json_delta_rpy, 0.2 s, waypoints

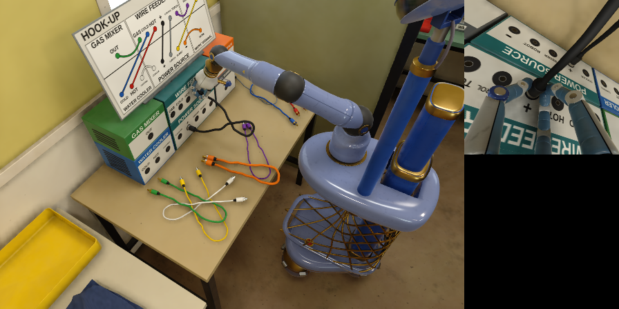R 696 102 1009, 48 2 -88, 0 100 2, 13, tips 0 -24 150, 7 8 148, -3 8 145. Base. Camera -33 956 1911, 36 -53 -76, -85 -52 -4

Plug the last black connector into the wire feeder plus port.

{"arm": {"position": {"x": 5.3, "y": 1.7, "z": -1.5}, "rotation": {"roll": 0.4, "pitch": -5.1, "yaw": 1.3}, "grip": 0.30, "thumb": {"thumb_x": 0.0, "thumb_y": 44.0, "thumb_z": -27.6}, "index": {"index_x": -37.7, "index_y": -26.1, "index_z": -39.4}, "middle": {"middle_x": 30.6, "middle_y": -23.8, "middle_z": -34.1}}, "base": {"forward": -0.1, "left": 0.0, "turn_left": 0.0}}
